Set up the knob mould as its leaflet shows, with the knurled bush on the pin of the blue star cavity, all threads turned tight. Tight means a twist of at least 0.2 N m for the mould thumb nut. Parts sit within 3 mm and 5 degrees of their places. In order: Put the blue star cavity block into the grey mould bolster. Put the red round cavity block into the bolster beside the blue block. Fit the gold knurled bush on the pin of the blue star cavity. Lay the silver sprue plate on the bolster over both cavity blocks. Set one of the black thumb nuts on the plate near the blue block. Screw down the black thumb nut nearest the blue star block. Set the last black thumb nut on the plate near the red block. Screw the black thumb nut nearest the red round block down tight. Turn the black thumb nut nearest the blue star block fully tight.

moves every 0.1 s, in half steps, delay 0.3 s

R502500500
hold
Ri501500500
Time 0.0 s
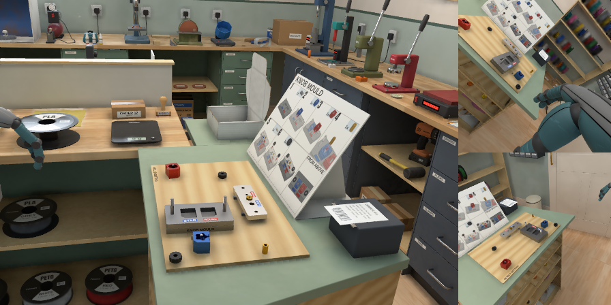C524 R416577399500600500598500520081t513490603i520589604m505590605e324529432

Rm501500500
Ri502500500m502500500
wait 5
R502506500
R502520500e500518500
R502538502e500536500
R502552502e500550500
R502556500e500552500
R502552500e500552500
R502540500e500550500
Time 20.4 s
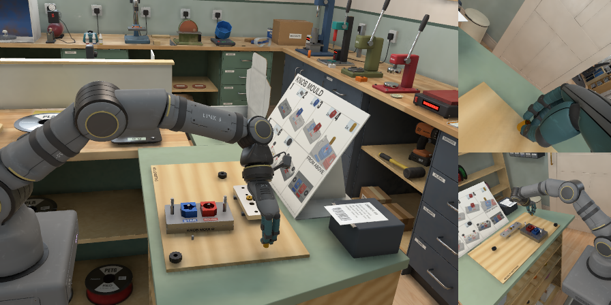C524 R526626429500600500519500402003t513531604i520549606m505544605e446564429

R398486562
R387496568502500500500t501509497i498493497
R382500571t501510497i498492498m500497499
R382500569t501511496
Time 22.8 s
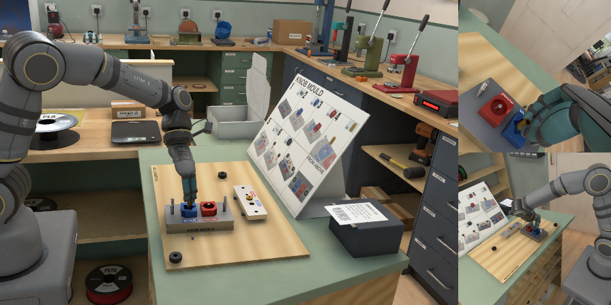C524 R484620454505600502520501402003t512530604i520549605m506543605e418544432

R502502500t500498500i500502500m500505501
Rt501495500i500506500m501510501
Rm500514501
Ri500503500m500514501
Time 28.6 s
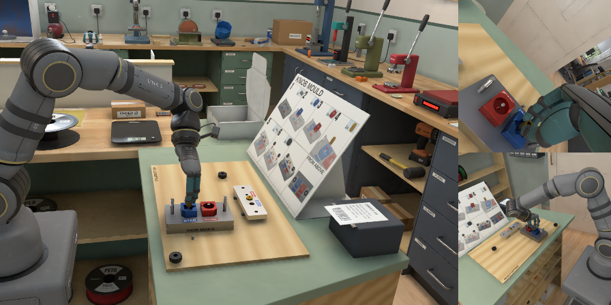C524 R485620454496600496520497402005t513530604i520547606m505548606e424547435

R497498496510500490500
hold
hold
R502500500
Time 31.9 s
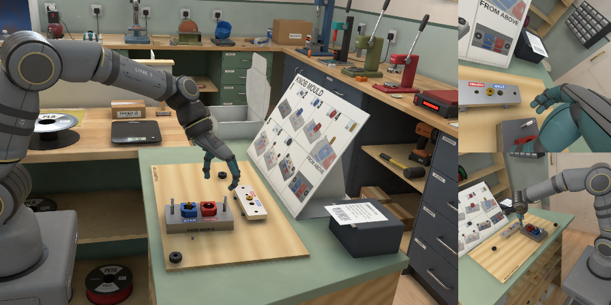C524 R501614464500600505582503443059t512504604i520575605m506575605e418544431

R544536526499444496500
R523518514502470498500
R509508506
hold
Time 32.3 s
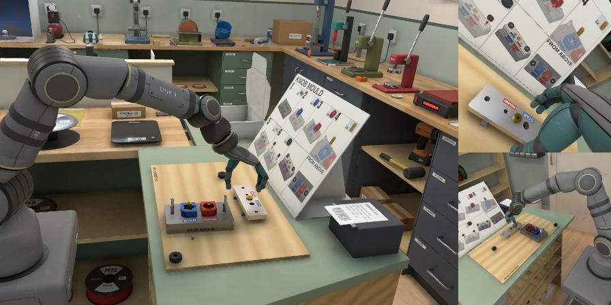C524 R517623474499600500600501509059t512503604i520575605m506575605e430550427

hold
hold
hold
hold
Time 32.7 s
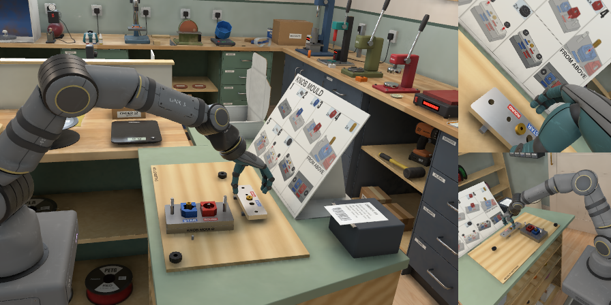C524 R520625476500600500597500522059t512503604i520575605m506575605e434552426

R500516498
R497530496t500505500i500497500m500497500
R497538496t500507500i500494500m500495500
R500534498m500495500
R500522498t500506500i500495500m500495500
R500512500i500499500m500495500
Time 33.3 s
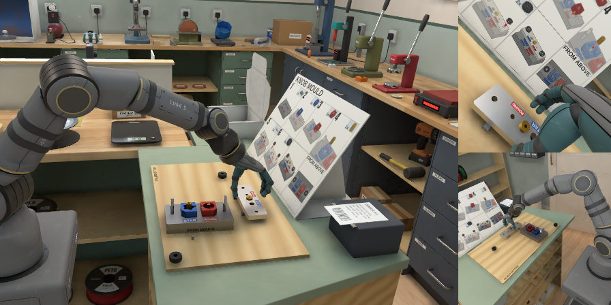C524 R520628476500600500598500522058t512504604i520575605m506575605e434553426

Ri500498500m500499500
Rt501514499i499492500m500494499
Rt502526494i499486498m499488497
R500496498t503531491i499484497m499485496
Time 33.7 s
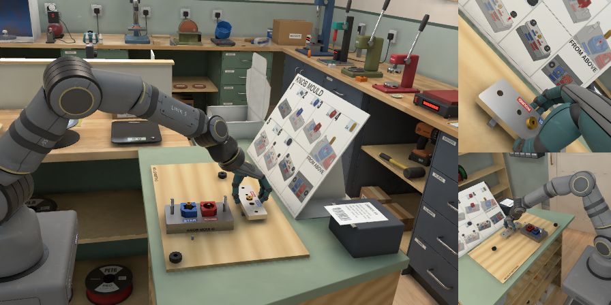C524 R520632476500600500598500522046t512511604i520570605m506569605e435553427

R500478498t503528493i499485498m499486497
R500454498500502500500t502526494m500486497
R493420493500514500500t502521495i499487498m500489498
R481398486500530500500t501516497i499491499m500492499
R464412475500554500500t501512498i499493499m500494499
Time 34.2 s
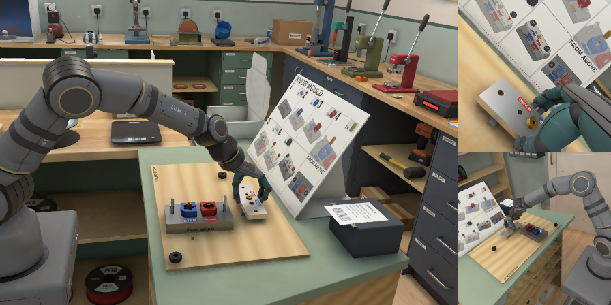C524 R520631475500600500598500522042t512513604i520568605m505568605e435553426

R452442467500572500500t501508499i499495500m500495500
R443474461500588502500t501506500i500496500m500497500
R440490457500594500500
R438496456498598500500t500510499i500494500m500495499
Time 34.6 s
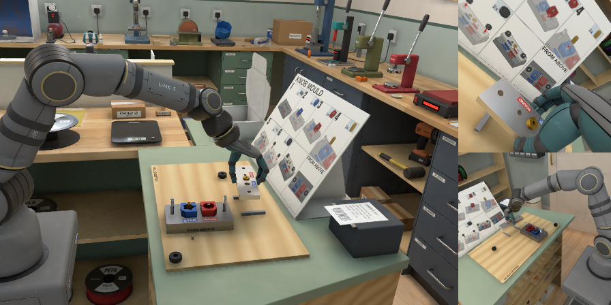C524 R516616473500600500600500501043t512512604i520568605m505568605e428548427

R438498456498598500500t501516497i499492499m500493498
R437500454498598500500t501519497i499491499m500491498e504502511
R438500456498598500500t501518497m500492498
R442500457498594502500t501516497
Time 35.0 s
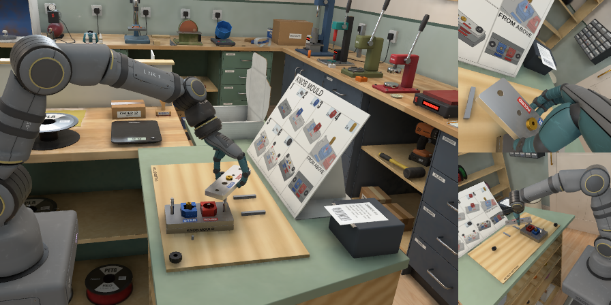C524 R505614466500600501586500448044t513512605i520568606m506568605e421545432

R447500462498584502500t501515498i499492499m499493499
R459506470500566502500t501514498i499493499m499494499
R471512477500546500500t501513498
R483512487498526500500
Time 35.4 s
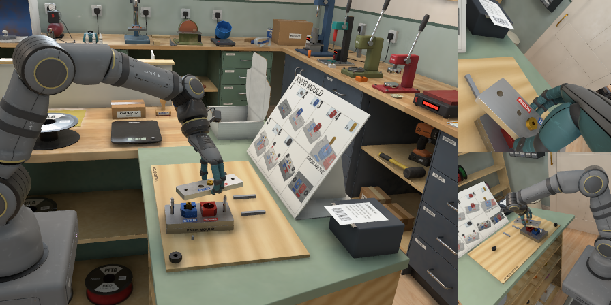C524 R495614458500600500544500410043t513512605i520568606m506568605e421546433

hold
hold
hold
hold
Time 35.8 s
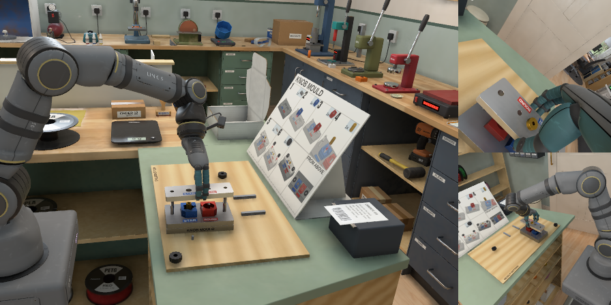C524 R490616455500600500519500402043t513512605i520568605m505568605e422546434

R504498497500498502500
R505500497501498504500
R505504497501498504500
R504510499
R502516500
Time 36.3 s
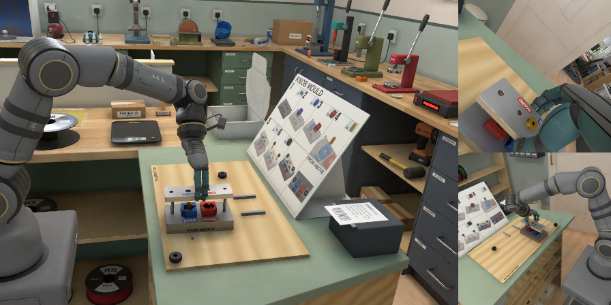C524 R490616455500600500519500402043t513512605i520568605m505568605e423547434

R500520500
R500522498
R500524498t500510499i500495500m500495499
R500524498t500504500i500498500m500498500
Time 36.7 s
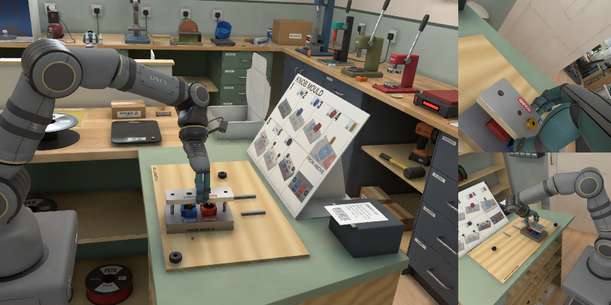C524 R490618455498600500519500402043t513512605i520568605m505568605e424547435

R500520500t500499500i500501500m500501500
R500512500t500499500i500501500m500502500
Rt500498500i500502500m500502500
Rt500498500i500503500m500502500
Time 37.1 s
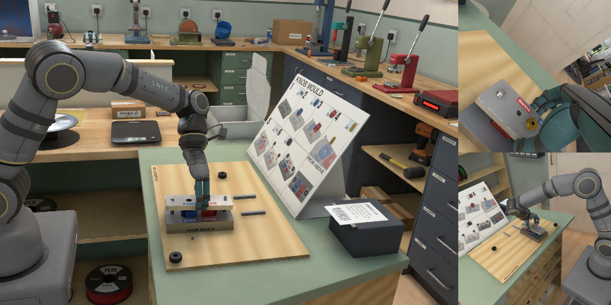C524 R490623455498600500519500402045t512511605i520568606m505568606e425548435

Rt500494500i500506500m500505500
R502500498i500504500
hold
hold
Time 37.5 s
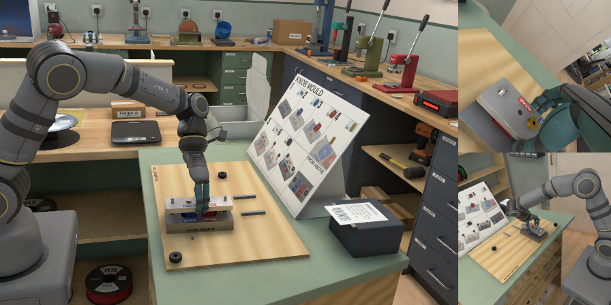C524 R490624455498600500519500402050t512509605i520571606m505571606e426548435

hold
R502500498
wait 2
R500480498
R499460496500498500500t500501500i500498500m500497500
R497452486500494500500t500507500i500493500m500492500
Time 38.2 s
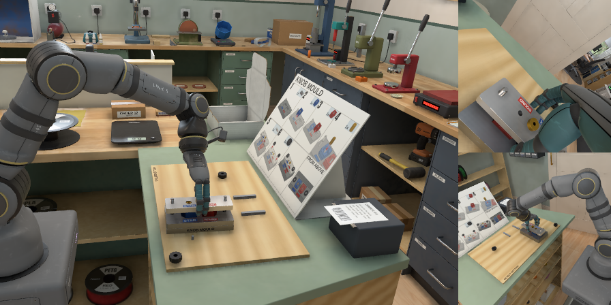C524 R490624454498600500519500402058t512504605i520574606m505575605e426548435

R494458471500484500500t500510500i500489500m500488500
R486474442500470500500t500510500m500495500
R478488415500454498500t500503500m500495500
R473498391502442498500t500503500i500498500
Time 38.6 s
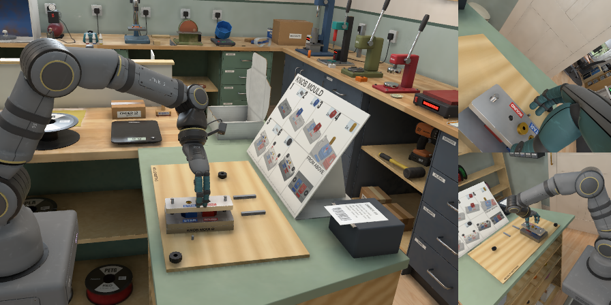C524 R490618453498600500521500402050t512507605i520570606m505570606e424547434

R469506380502436498500t500502499i500498499m500497499
R469528380502436498500t501512498i500493499m500494498
R471552390500442498500t500502500i500499500m500498500
R478562415500454498500t500499500i500502500m500501500
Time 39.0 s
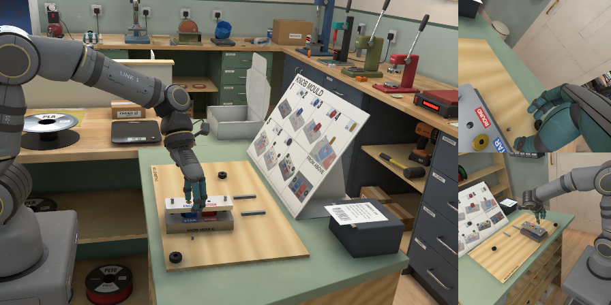C524 R487616439499600500548501412037t512514605i520563606m505563606e409541429

R486556444500468500500m500503501
R494536471i500502500
R500518488500492500500
R501506496
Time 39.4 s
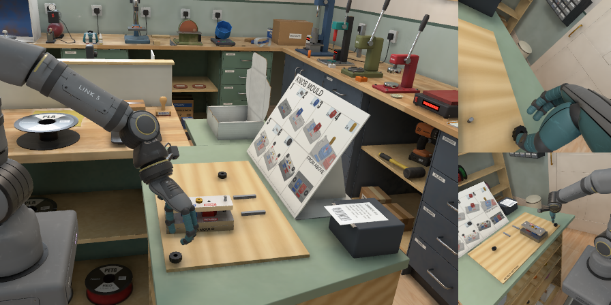C524 R482624421500600500573500432031t513518604i520562605m505561605e393540427

hold
hold
hold
hold
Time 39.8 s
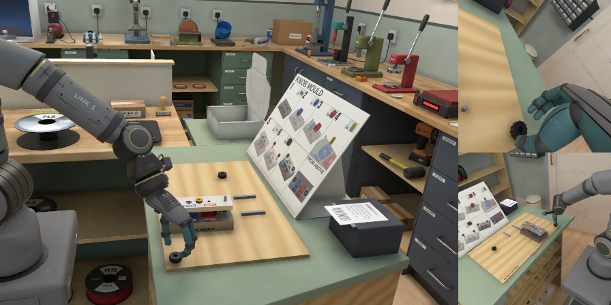C524 R482628418500600500577500436034t512516604i520563605m505563605e393540426

hold
R500500502
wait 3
R500510500500502500500
R498522500t500503500i500498500m500497500
R498530500t500505500i500496500m500495500
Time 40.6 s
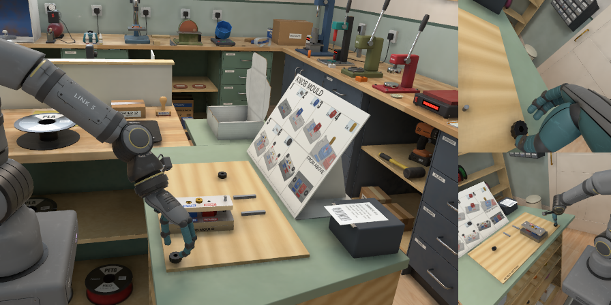C524 R481628418500600500577500436034t512516604i520563605m505563605e393540427

R500528502i500496500m500495500
R502518500t500504500i500496500m500495500
Rt500503500i500496500m500496500
Rt500503500i500496500
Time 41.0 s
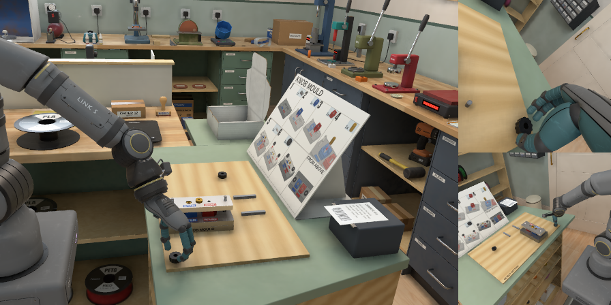C524 R481631419500600500576500436028t513519604i520560605m505559605e395540427

R500502500t500504499i500499500m500497499
Rt501515496i499495498m500493497
Rt502524491i499490496m500488494
R502496500500498500500t503525490i498489496m500487494
R500478502500490500500t502523492
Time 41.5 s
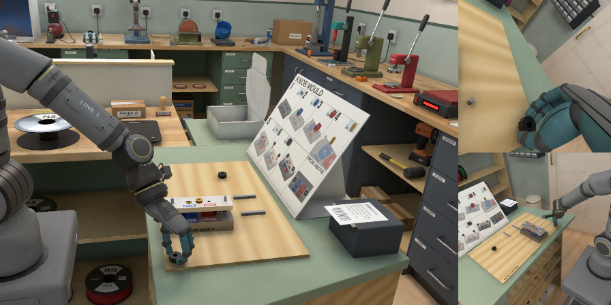C524 R481633419500600500576500436021t513522604i520556605m505556605e396540426

R502454508500476500500t501519494i499491498m499489496
R499418516500450500500i499492498
R497396527500426500500t501518494
R495406534500406498500t501516495i499493498m500491497
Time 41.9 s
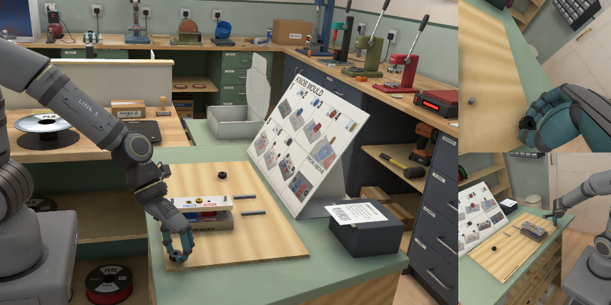C524 R481632419500600500578500437019t513524604i519555604m506556605e395540427

R496436538500394498500t501517494m500490496
R496468540500388500500t501518494i499492498
R496488540498386500500t501519494m500489496
R496498540498386500500
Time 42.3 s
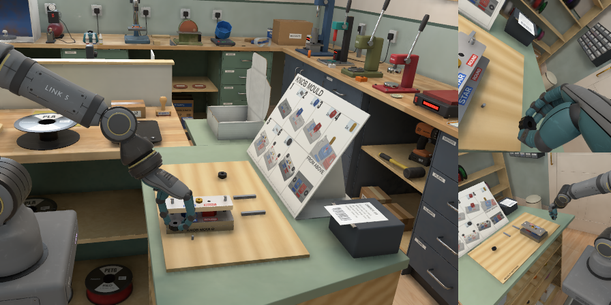C524 R480616424500600500597500477019t513524604i520555605m505556605e382541423

R496502540500386498500
R496502540500386500500t501518494
R496500540500386500500t500517494m500490496e576518435
R494500542500386500500t500516495i499493498e589520445
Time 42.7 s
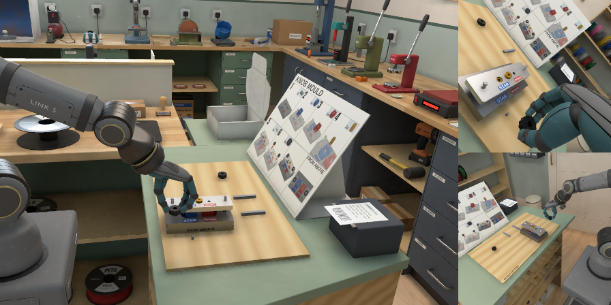C524 R479613431500600500590500543019t513524604i520555605m505556605e382543408

R494502542500386498500e596524451
R494502542500386498500t501515495e604530460
R494502542500386500500i499494498
R494502542500388500500
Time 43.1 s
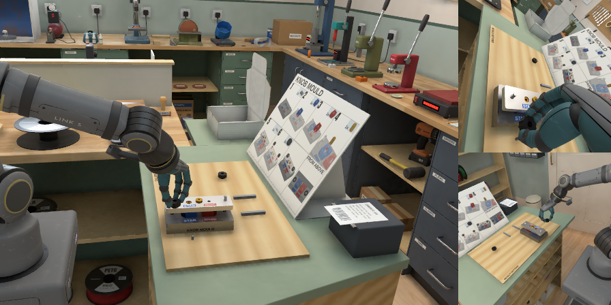C524 R478613437500600500550500587019t513524604i520555605m505556605e394546397

R494502542500388500500
R494502542500394500500t501516495
R496502538498402500500
R496508529498426500500t501517494i499493498
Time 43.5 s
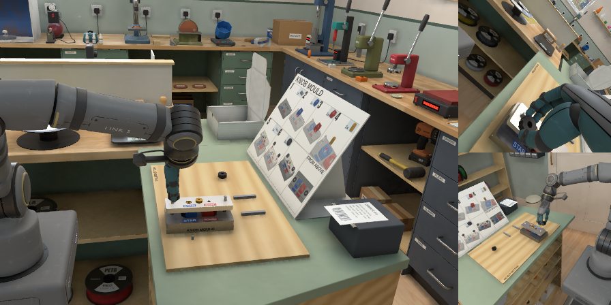C524 R477613445500600501476499597019t513524604i520555605m506556605e413552390

R496510521500448500500
R498510511500472500500t501515496i499494499m499491497
Rt500511497i499496499m499492497
hold
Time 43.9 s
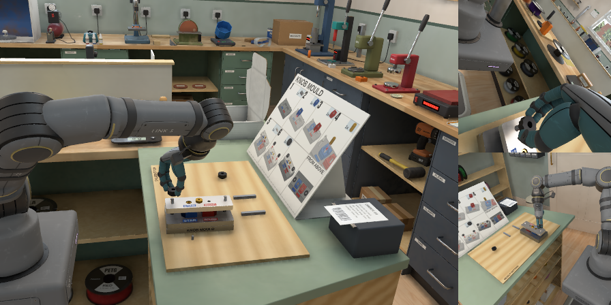C524 R476614451500600500429500570019t513524604i520555605m506556605e430560393

hold
R498498498500502498500m500493498
R496500499
R496506499
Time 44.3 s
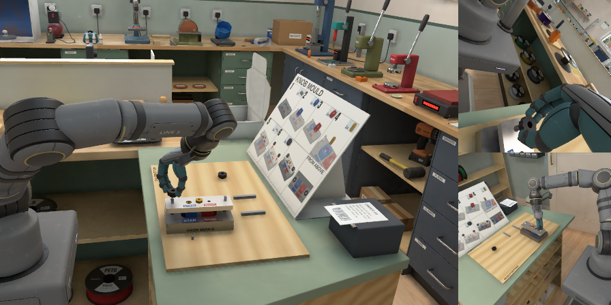C524 R476615452500600500423500564020t513523604i520555605m505556605e434562394

R498514498
R500518500
R502516500500504500500
R502512500500526500500e481486496
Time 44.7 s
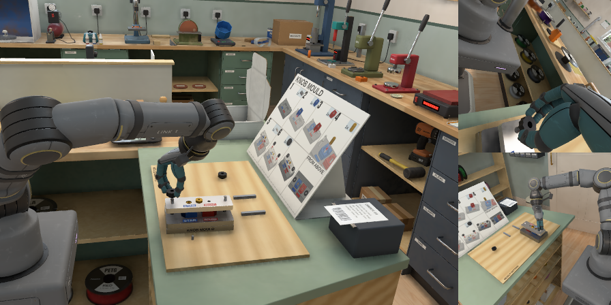C524 R475615452501600500423500564020t513523604i520555605m505556606e433562393

R502506498500556500500
R500504498500592500500t500513496m500493497
R502504500500618500500t501515496i499494499m500491497
R502506500500632500500t501517494i499493498m500490496
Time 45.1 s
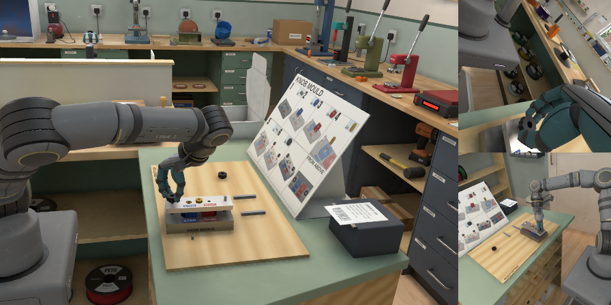C524 R475618452501600500426500567020t513523604i520555605m505555605e432562393

R502504500502638500500t502519494i499492498m500489496
R502504500502640500500i499493498
R502504500502638500500t502518494m500490496
R502504500502632502500t501517494
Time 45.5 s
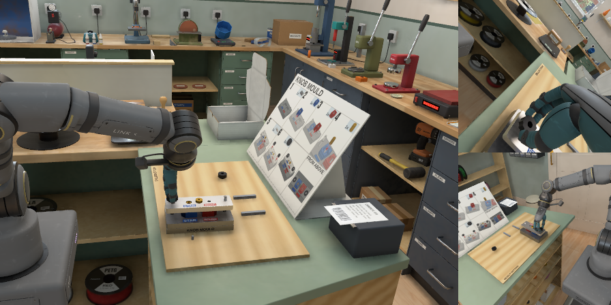C524 R475618452501600499489501599019t512524604i520555605m505555605e416553391

R504504499502622502500t501516495i498494498m500491496
R504502499502616500500t501515495
R504500497502612500500i499495499m500492497
R504500497502612500500m500491497
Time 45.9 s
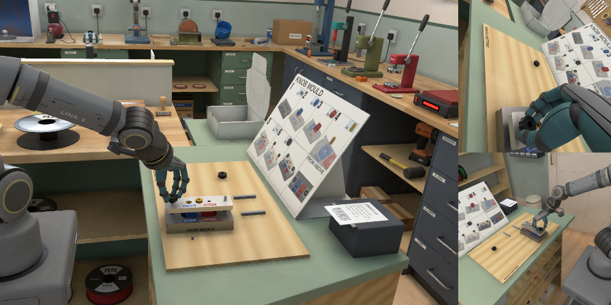C524 R475618452501600500565500576019t512524604i520555605m505555605e394544402

R504498497502614500500t502517494i499493498
R504498499500618500500e503496573
R504498499500626500500t501516495
R502498498502632500500
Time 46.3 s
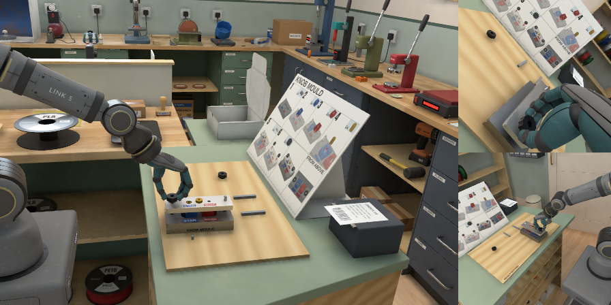C524 R475618452500600500598500518019t513524604i520555605m506556605e383541417

R502500498502636498500
R501500496502638498500
R499500496500640498500t501515496i499494499
R499502496500640498500
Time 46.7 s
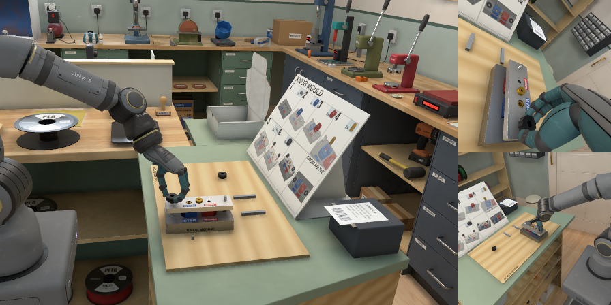C524 R475618452499600500584500446019t513524604i520555605m506555605e387540428

R500502498500640500500
R500502498500638500500t501514496i499495498m499493497
R500502498500624502500t501513496i499496498
R500502498500602502500t501511497i499497499m500495498
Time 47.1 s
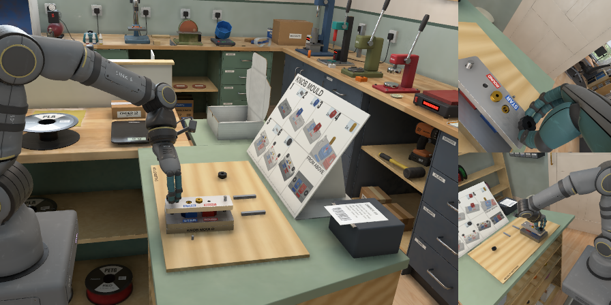C524 R475618452501600500517500401019t513523604i521554605m506555605e409541430

R500502498500546502500t500504499i500499500m500498499
R498502498500482500500t500499500i500500501m501500500
R498504500500422500500i500501500m500501500
R498502500500384500500t500499500i500502500m500502500
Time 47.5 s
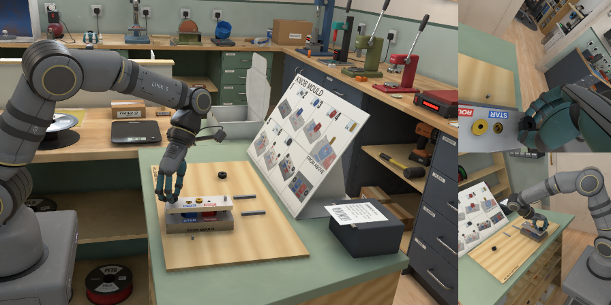C524 R475618452500600500449500414020t513523604i520555605m505555605e425547431

R500500500500364500500t500498500i500503500m500503500
R500498498500356500500t500496500i500505500m500505500
R500496498498354500500t500495500i500505500m500505500
R500496498498354500500t500497500
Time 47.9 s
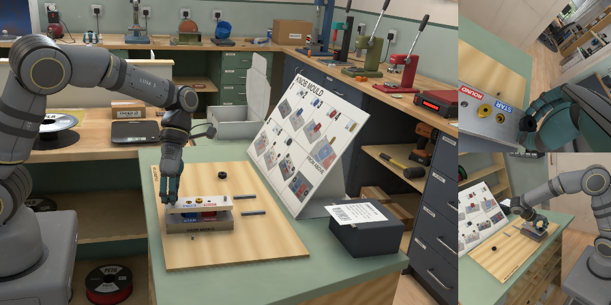C524 R475619452500600500491500400024t513521604i521557605m506557605e420545431

R502496498498354498500
R504498497500356498500i499501500
R504498499500364498500
R504498499500376498500
